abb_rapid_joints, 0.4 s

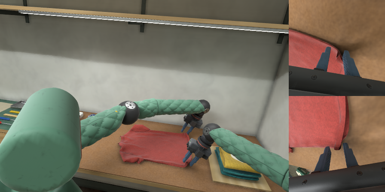R joints 100 49 -101 107 114 -70 30, 737 -159 36, -12 39 -91, 35 -84 -40, 30. L joints 98 -6 -111 32 99 -101 -123, 1016 -45 39, -10 36 -93, 36 -86 -37, 30. Torso joints 447. Base. Camera -99 -338 680, 82 46 -35, 51 -86 7
T_ROB_R: MoveAbsJ [100.3,49.4,-101.2,106.7,114.3,-70.2,29.9], vmax, fine, tool0;
T_ROB_R: g_MoveTo 30.2;
T_ROB_L: MoveAbsJ [97.6,-6.3,-111.4,32.2,98.7,-101.4,-122.6], vmax, fine, tool0;
T_ROB_L: g_MoveTo 30.2;
Set_torso [446.9];
Set_base [0.0,0.0,0.0];

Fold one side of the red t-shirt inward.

T_ROB_R: MoveAbsJ [103.5,49.0,-102.3,106.8,110.4,-74.5,31.8], vmax, fine, tool0;
T_ROB_L: MoveAbsJ [98.5,-5.4,-108.2,33.3,99.5,-98.1,-121.3], vmax, fine, tool0;
Set_base [0.0,0.1,0.0];
